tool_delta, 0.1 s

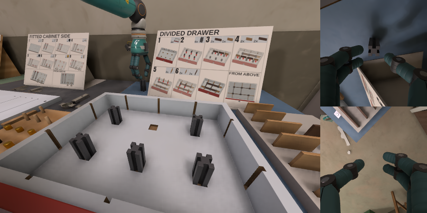R 463 -44 -60, 0 100 0, 79 0 62, 30, tips 0 -24 146, 12 23 146, -12 23 147. L -86 125 526, 1 100 0, 55 0 84, 34, tips 0 26 145, 12 -25 147, -12 -25 147. Base. Head 34 30. Camera 189, 0 50 87, 100 0 0

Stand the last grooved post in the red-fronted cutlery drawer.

R500500500500500500499t500500500i500500500m500499500 L501501505500500500501t500500500i500500500m500500500 B500500500
